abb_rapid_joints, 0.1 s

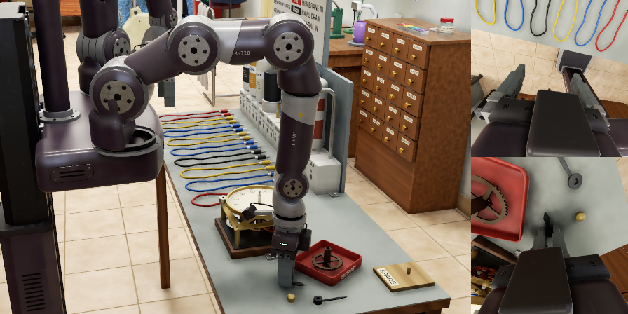R joints 17 59 17 108 -1 -3 17, 363 -283 14, -1 0 -100, -54 -84 0, 16. L joints 43 -2 34 125 0 23 -44, 238 355 235, 0 0 -100, -1 -100 0, 94. Torso joints 778. Base. Camera -47 -1241 711, 27 88 -38, 96 -29 1
T_ROB_R: MoveAbsJ [17.5,58.7,16.6,107.9,-1.0,-2.8,16.5], vmax, fine, tool0;
T_ROB_R: g_MoveTo 16.1;
T_ROB_L: MoveAbsJ [43.4,-2.1,34.2,125.4,0.2,22.8,-44.0], vmax, fine, tool0;
T_ROB_L: g_MoveTo 94.0;
Set_torso [777.8];
Set_base [0.0,0.0,0.0];

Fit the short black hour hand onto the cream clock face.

T_ROB_R: MoveAbsJ [17.4,56.8,16.5,109.4,-1.0,-2.3,16.5], vmax, fine, tool0;
T_ROB_R: g_MoveTo 0.0;
T_ROB_L: MoveAbsJ [43.4,-2.1,34.3,125.4,0.2,22.8,-44.1], vmax, fine, tool0;
Set_base [0.0,0.2,0.0];
